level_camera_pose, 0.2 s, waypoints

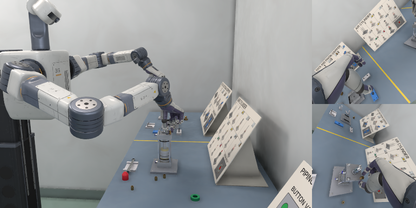R 52 343 1120, 0 100 -1, 59 1 81, 8, tips 15 30 124, 15 64 125, 6 43 73, -10 40 66, -22 39 57. L 5 244 1522, 0 100 0, -97 0 26, 72, tips 15 -4 124, 23 -90 126, 6 -90 125, -10 -40 66, -21 -39 59. Base. Camera 517, 0 20 98, 100 1 0
R513586530500600499559501581008t500500500i500500500m500500500r500500500l500500500 L501561630500600500403500526072t500500500i500500500m500500500r500500500l500500500 B500500500

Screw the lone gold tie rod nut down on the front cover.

R513585530500600500515500599009i500499500m500500501l501500501 Lm500499500l500500499
